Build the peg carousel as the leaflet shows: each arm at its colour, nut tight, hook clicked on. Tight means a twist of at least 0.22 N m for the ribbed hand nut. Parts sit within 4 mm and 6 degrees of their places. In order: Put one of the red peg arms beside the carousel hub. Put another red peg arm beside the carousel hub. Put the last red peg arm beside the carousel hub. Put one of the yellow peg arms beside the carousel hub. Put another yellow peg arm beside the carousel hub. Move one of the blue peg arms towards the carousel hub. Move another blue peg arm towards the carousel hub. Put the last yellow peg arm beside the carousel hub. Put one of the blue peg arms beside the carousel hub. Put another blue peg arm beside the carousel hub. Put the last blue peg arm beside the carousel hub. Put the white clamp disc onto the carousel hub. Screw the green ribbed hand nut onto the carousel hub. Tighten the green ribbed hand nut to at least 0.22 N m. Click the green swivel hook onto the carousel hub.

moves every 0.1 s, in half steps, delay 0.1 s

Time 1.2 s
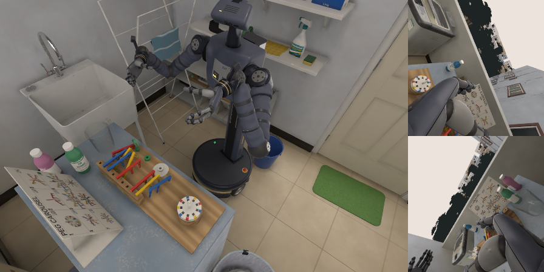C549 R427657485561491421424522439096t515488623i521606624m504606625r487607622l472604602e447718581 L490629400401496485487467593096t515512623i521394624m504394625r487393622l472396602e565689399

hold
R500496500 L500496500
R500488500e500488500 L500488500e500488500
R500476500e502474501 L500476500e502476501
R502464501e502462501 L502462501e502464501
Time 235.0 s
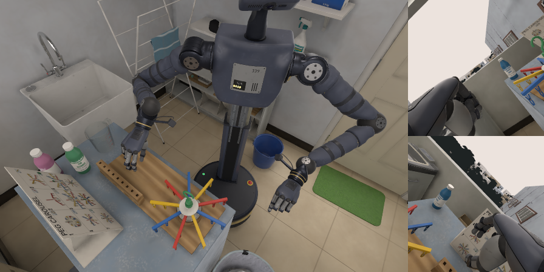C549 R442679369484595473467469411043t514518625i524576625m506576626r490540566l479539559e429664476 L570702336458577451550564558000t521456580i517453624m506456575r490460566l478461560e670654405

hold
hold
hold
hold
hold
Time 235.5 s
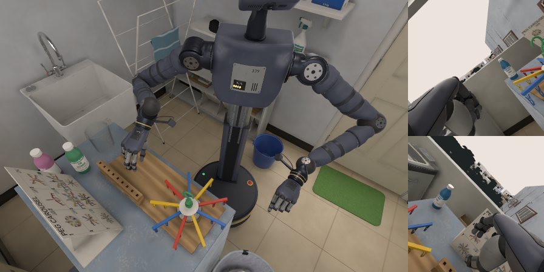C549 R442679369484595473467469411043t514518625i524576625m506576626r490540566l479539559e429664476 L569702336458577451550564558000t521456580i517453624m506456575r490460566l478461560e670654405

done
